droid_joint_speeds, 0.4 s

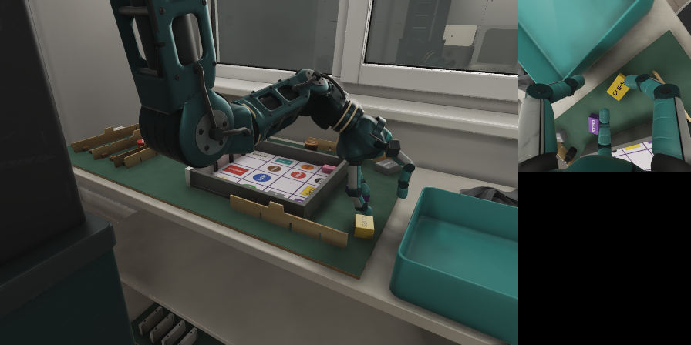R joints 9 1 96 -57 -71 -109, 426 -191 96, 11 -35 -93, -26 89 -37, 69, tips 0 -43 152, 37 21 152, -37 21 153. Torso joints 754. Base. Camera -161 -275 407, 77 46 -43, 52 -86 1

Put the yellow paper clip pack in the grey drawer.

[-0.01, 0.05, -0.43, -0.15, 0.20, 0.37, 0.54, 0.000, 0.000, 0.000, 0.000, 0.000, 0.000, 0.000, 0.000, 0.000, 0.000, 0.000, 0.000, 0.000]
